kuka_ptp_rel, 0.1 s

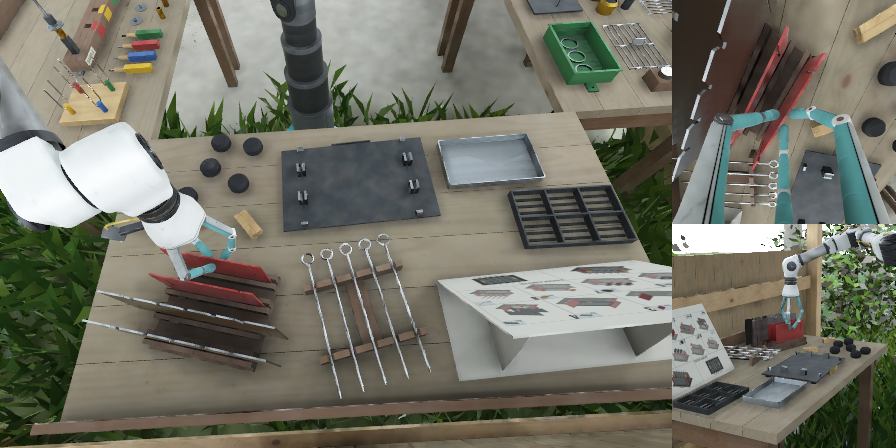R joints 66 116 -91 91 -79 66 47, 202 -694 110, 0 0 -100, -26 97 0, 18, tips 0 -15 200, 14 8 200, -14 8 200. Torso joints 393. Base. Camera 530 -781 697, -23 38 -89, 89 45 -4

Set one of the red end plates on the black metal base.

GRIP(7.7)
SET_thumb({thumb_x 0.0, thumb_y 1.9, thumb_z 0.0})
SET_index({index_x -1.3, index_y -0.6, index_z 0.0})
SET_middle({middle_x 1.3, middle_y -0.6, middle_z 0.0})
